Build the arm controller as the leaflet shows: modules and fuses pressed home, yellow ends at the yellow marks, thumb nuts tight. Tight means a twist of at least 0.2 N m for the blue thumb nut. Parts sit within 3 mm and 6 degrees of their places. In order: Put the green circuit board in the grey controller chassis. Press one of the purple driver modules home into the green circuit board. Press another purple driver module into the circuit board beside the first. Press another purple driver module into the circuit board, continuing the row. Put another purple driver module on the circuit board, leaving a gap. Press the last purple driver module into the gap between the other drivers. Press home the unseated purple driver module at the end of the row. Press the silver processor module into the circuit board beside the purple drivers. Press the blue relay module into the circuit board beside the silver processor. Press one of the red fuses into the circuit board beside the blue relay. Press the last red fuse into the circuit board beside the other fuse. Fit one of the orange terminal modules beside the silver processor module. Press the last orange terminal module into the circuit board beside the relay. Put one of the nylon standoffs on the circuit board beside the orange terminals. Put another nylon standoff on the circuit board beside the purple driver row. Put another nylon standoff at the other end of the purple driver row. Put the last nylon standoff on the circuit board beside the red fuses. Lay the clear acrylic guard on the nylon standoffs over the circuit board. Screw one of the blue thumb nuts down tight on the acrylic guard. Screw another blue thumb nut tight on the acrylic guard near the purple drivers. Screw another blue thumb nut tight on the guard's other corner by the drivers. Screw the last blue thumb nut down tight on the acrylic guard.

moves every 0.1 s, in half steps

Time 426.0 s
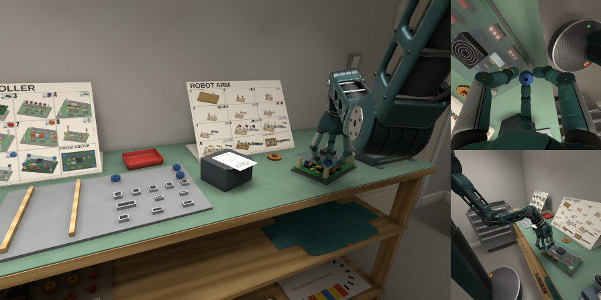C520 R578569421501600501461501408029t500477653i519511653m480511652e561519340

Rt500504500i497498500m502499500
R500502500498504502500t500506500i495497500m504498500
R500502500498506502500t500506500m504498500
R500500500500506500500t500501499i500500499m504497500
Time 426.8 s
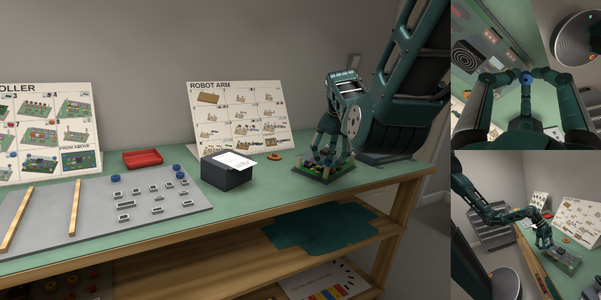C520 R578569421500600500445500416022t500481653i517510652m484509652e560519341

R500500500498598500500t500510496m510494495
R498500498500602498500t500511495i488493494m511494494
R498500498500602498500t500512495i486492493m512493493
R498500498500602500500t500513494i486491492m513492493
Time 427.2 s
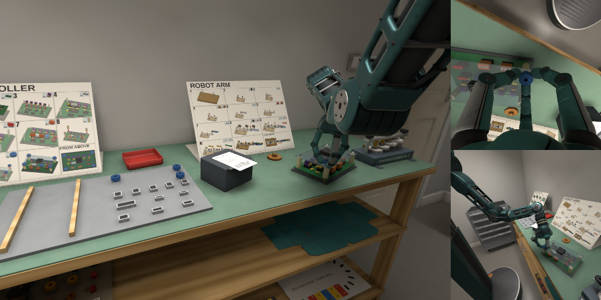C520 R578569421500600501403500476021t500482653i517510653m484509652e558513350

R498500498498600500500
R498500500498600500500i486491493
R498500500498600500500
R498498498500592500500
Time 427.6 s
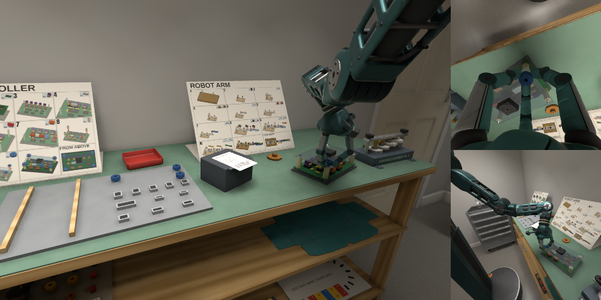C520 R578569421500600500413500549021t500482653i516509652m484509652e559501364

R500498498500558500500
hold
Rt500510496i488492494m511493494
R498498498500500500500t500509496i490494495m509494495
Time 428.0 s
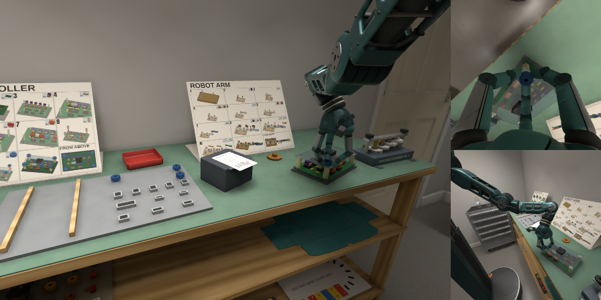C520 R578569421500600500428500569021t500482652i516509653m484510652e560496369

Ri490493495m510494495
Rt500508497i492495496m509495496
R498500500500498500500t500503499i497498499m503498499
R498500500500496500500t500499500i501500500m499500500
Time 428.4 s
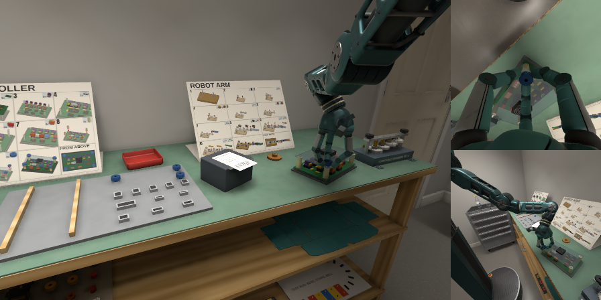C520 R578569421500600500428500569022t500482653i517510653m483510652e560496369

R498500500500494500500t500499500i501501500
R498500500500488500500t500498500i502501500m499501500
R500500500500454502500t500498500i502501500m498501500
R500500500500420502500t500498500i502501500m498501500
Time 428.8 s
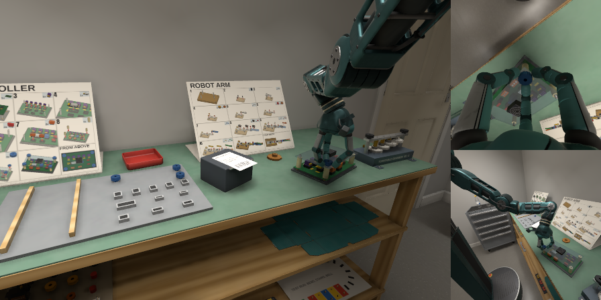C520 R578569421500600500417500556026t500479653i518511653m481511653e559499366

R500500500500402500500t500499499i502501500
R500500500502398498500
R500500498502398498500t500499500
R500500498500400500500t500499500
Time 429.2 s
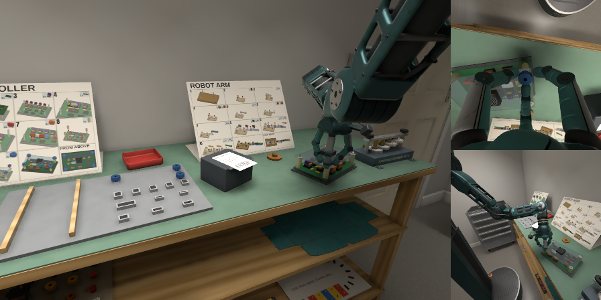C520 R578569421500600500401500485029t500477652i520512653m480512653e557512352

R502500500500400500500
R502500500502398500500
R502500500502398500500
R500500500502406500500
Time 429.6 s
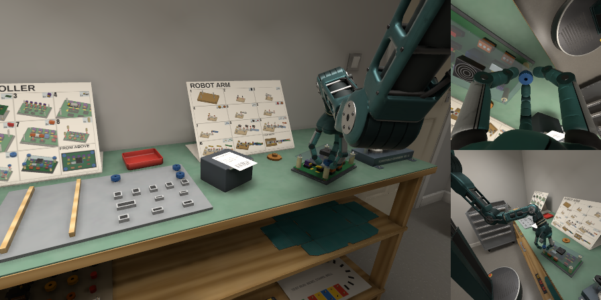C520 R578569421500600500439500421030t500477652i520512653m480512653e560518342

R502500500502442500500
R502500500500480500500
hold
hold
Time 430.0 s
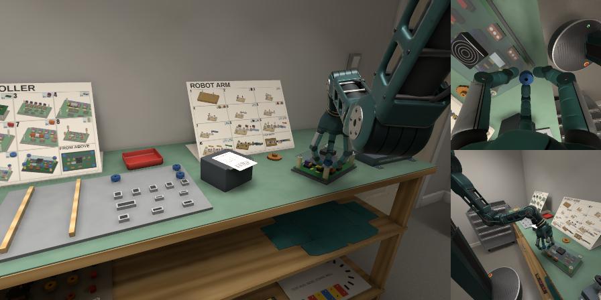C520 R578569421500600500461500408030t500477652i520512653m480512653e561519340

Rt500503500i497498500m503498500
R500502498500504500500t500505500i495497500m505497500
R500502498500506500500t500505500
Rt500505500i494497500m505497500
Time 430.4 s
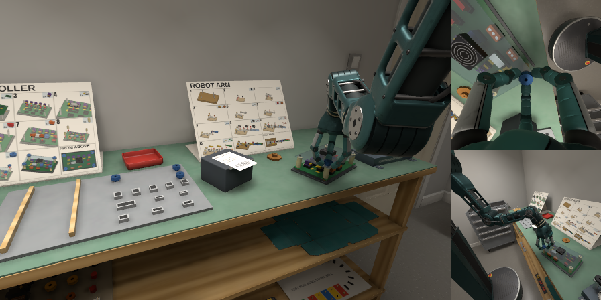C520 R578569421500600500459500409023t500480653i517510653m483510653e561519340

R500500500500504500500t500502499i496497498m503498498
R500500500500512500500t500506497i491495495m509495496
R498502500498546500500t500510494i486492491m514492492
R498500500500580500500t500511495i486492492m514492492
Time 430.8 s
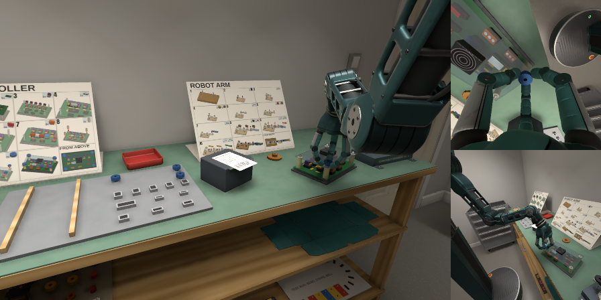C520 R578569421500600500445500417021t500481652i516509653m484509653e560518341

R500500502500596500500
R500500500500602500500t500511495
R500500500500602500500
R500500500500600498500
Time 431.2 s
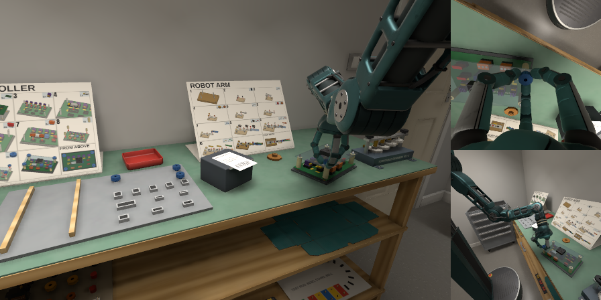C520 R578569421499600501403499475020t500481652i516509652m485509652e558513350

R500500500498600498500
R500500500498602500500
R500498500500600500500
R500498498500592500500
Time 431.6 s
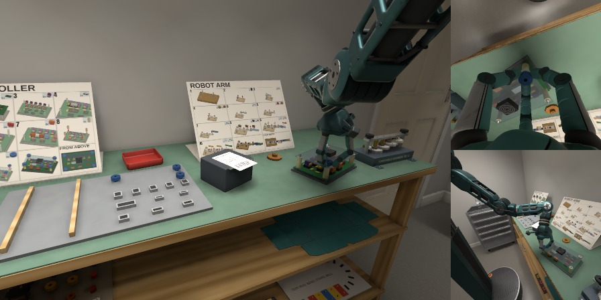C520 R578569421500600500413500549020t500481652i516509652m485509652e559501364

R500498498498558500500
R500498498498522500500t500509496i489493494m510493494
Rt500508496i491494495m509494495
Rt500508497m509494496
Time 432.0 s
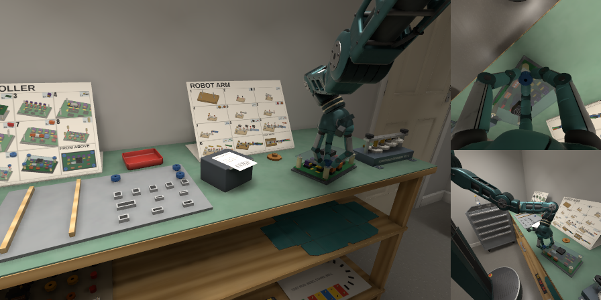C520 R578569421500600500428500570020t500481652i516509652m484509652e560495369

Rt500506497i493495496m508495496
R500498498500498500500t500502499i497498499m503498499
R500498500500496500500t500499500i501500500m500500499
R500498500500494500500t500499500m499501500
